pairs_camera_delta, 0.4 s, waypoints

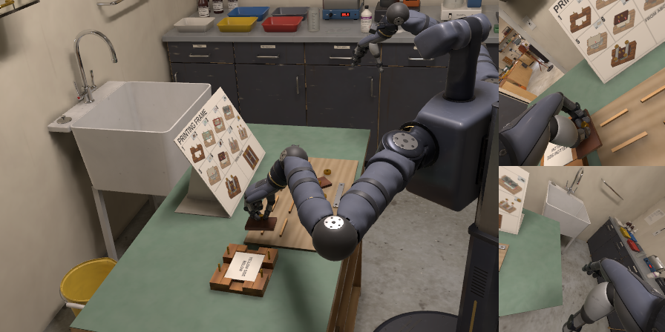R 419 -354 1906, 8 87 49, -65 -33 68, 96, tips 15 -12 123, 21 106 124, 4 106 125, -13 107 122, -28 104 102. L 35 138 1519, 9 86 50, 96 6 -27, 5, tips 16 -36 124, 24 -57 126, 6 -56 125, -10 -43 56, -22 -42 51. Base. Camera 966, -8 -86 -50

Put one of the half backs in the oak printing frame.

R: position x=+0 y=+0 z=+0 rotation rx=+0.1 ry=+0.0 rz=+0.0 | L: position x=-41 y=+57 z=-93 rotation rx=-0.3 ry=+0.6 rz=+0.6 grip=-5 thumb thumb_x=+1 thumb_y=-11 thumb_z=-4 index index_x=-2 index_y=+7 index_z=-2 middle middle_x=+0 middle_y=+4 middle_z=-2 ring ring_x=+0 ring_y=+0 ring_z=+0 little little_x=+0 little_y=+0 little_z=+0
